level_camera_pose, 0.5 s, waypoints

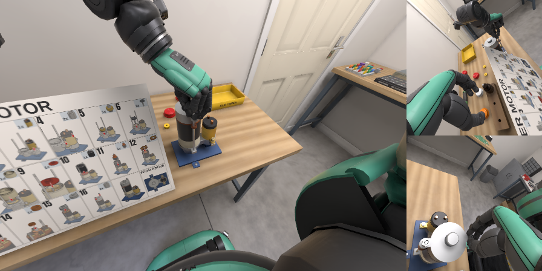R -13 207 257, 0 100 0, 98 -1 -19, 0, tips 14 38 124, 23 54 125, 6 52 125, -10 43 56, -22 42 51. L -365 84 235, -1 100 1, -84 0 -55, 41, tips 15 -19 124, 24 -75 126, 6 -75 126, -10 -40 66, -21 -39 59. Base. Camera 421, 4 75 66, 100 -5 0
R497552314500600500598499481000t500500500i500500500m500500500r500500500l500500500 L409521309499600501416500445041t500500500i500500500m500500500r500500500l500500500 B500500500

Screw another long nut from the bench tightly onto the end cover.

R497552314500600500596500472000t502506499i499496499 Ll499500500
